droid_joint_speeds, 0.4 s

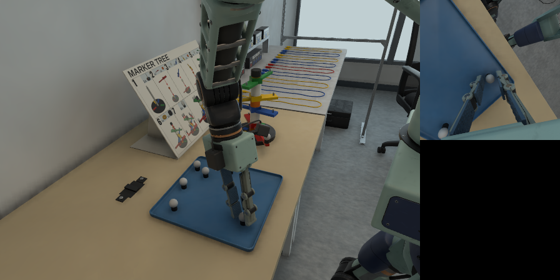R joints -63 58 -52 124 69 55 64, 332 135 38, -23 5 -97, -95 21 24, 31. Torso joints 415. Base. Camera 97 516 491, 54 -66 -51, -79 -61 -5

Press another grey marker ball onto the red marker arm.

[0.00, 0.00, 0.00, 0.00, 0.00, 0.00, 0.00, 0.92, 0.000, 0.000, 0.000, 0.000]
